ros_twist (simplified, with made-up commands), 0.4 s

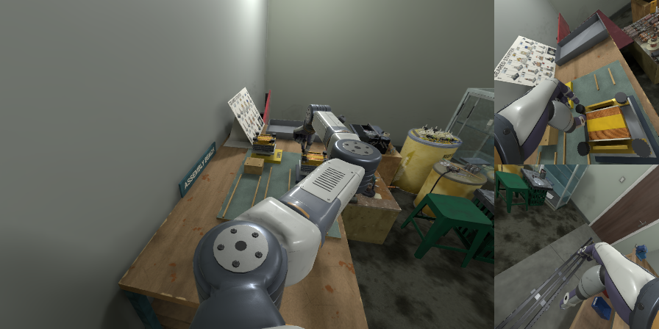R 624 1 274, 0 0 -100, 100 0 0, 96, tips 15 -12 123, 21 106 124, 4 106 125, -13 107 122, -28 104 102. L 413 866 133, 0 3 -100, -5 -100 -3, 15, tips 15 -26 124, 15 -68 125, 7 -43 74, -9 -41 66, -21 -39 59. Base. Head 83 31. Camera 61 89 550, 10 85 -52, 99 -12 0

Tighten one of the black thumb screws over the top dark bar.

right_twist: {linear: {x: 0.000, y: 0.000, z: 0.000}, angular: {x: 0.00, y: 0.00, z: 0.00}}
right_gripper: {position: 0.096}
right_thumb: {thumb_x: 0.000, thumb_y: 0.000, thumb_z: 0.000}
right_index: {index_x: 0.000, index_y: 0.000, index_z: 0.000}
right_middle: {middle_x: 0.000, middle_y: 0.000, middle_z: 0.000}
right_ring: {ring_x: 0.000, ring_y: 0.000, ring_z: 0.000}
right_little: {little_x: 0.000, little_y: 0.000, little_z: 0.000}
left_twist: {linear: {x: 0.000, y: 0.002, z: -0.001}, angular: {x: 0.00, y: 0.00, z: -0.02}}
left_gripper: {position: 0.009}
left_thumb: {thumb_x: -0.001, thumb_y: -0.010, thumb_z: 0.000}
left_index: {index_x: 0.000, index_y: 0.010, index_z: 0.001}
left_middle: {middle_x: 0.000, middle_y: 0.000, middle_z: 0.000}
left_ring: {ring_x: 0.000, ring_y: 0.000, ring_z: 0.000}
left_little: {little_x: 0.000, little_y: 0.000, little_z: 0.000}
cmd_vel: {linear: {x: 0.000, y: 0.000}, angular: {z: 0.000}}
head: {pan: 0.00, tilt: 0.00}
